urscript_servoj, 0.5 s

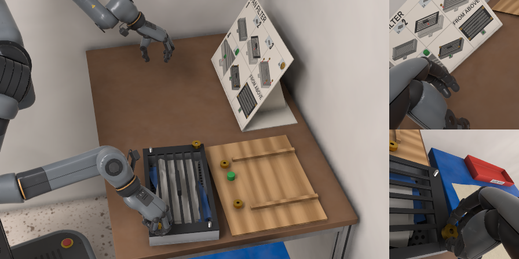R joints -37 17 8 130 -7 -72 54, 314 -469 67, 0 1 -100, 56 -83 0, 14, tips 14 34 123, 25 67 124, 6 61 123, -14 42 57. L joints 67 69 -88 118 40 -47 67, 572 130 155, -1 2 -100, -95 33 2, 46, tips 17 -16 124, 26 -78 125, 6 -78 125, -15 -78 121. Torso joints 757. Base. Camera -22 -1447 1307, 32 68 -66, 90 -43 -1
servoj([-0.6396, 0.2976, 0.1426, 2.2723, -0.1237, -1.2605, 0.9431]) # right
rq_move(218) # right
set_thumb([0.014, 0.034, 0.123]) # right
set_index([0.025, 0.067, 0.124]) # right
set_middle([0.006, 0.061, 0.123]) # right
set_ring([-0.014, 0.042, 0.057]) # right
servoj([1.1612, 1.1987, -1.5328, 2.0595, 0.6948, -0.8211, 1.1733]) # left
rq_move(134) # left
set_thumb([0.017, -0.016, 0.124]) # left
set_index([0.026, -0.078, 0.125]) # left
set_middle([0.006, -0.078, 0.125]) # left
set_ring([-0.015, -0.078, 0.121]) # left
set_torso([0.757])
set_base([0.000, 0.000, 0.0000])

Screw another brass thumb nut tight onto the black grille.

servoj([-0.2511, 0.1506, 0.1367, 2.0292, -0.4728, -1.9233, 1.6687]) # right
rq_move(255) # right
set_thumb([0.023, 0.065, 0.109]) # right
set_index([0.023, 0.050, 0.118]) # right
set_middle([0.006, 0.051, 0.118]) # right
set_ring([-0.013, 0.042, 0.057]) # right
servoj([1.1605, 1.1990, -1.5329, 2.0594, 0.6942, -0.8202, 1.1735]) # left
rq_move(133) # left
set_thumb([0.017, -0.015, 0.124]) # left
set_middle([0.006, -0.079, 0.124]) # left
set_ring([-0.015, -0.079, 0.121]) # left
set_base([0.000, 0.000, 0.0019])
